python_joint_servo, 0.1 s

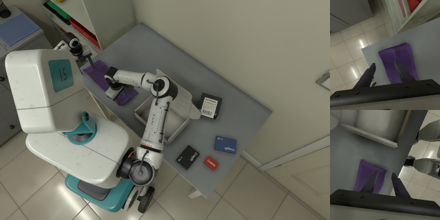R joints 106 -8 -113 87 -72 64 4, 378 107 874, 2 4 -100, -100 10 -1, 50. L joints 44 55 -33 90 62 -105 79, 478 423 857, 1 4 -100, 87 -49 -1, 70. Torso joints 344. Base. Camera -27 -361 1932, 39 18 -90, 43 -90 0
right.servo_j([1.849, -0.136, -1.969, 1.523, -1.265, 1.123, 0.070])
right.gripper.move(0.050)
left.servo_j([0.770, 0.962, -0.579, 1.566, 1.086, -1.832, 1.372])
left.gripper.move(0.070)
torso.move(0.344)
base.move(0.000, 0.000, 0.000)

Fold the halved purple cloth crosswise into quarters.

right.servo_j([1.866, -0.063, -1.947, 1.593, -1.267, 1.154, -0.090])
left.servo_j([0.790, 0.940, -0.606, 1.577, 1.097, -1.844, 1.252])
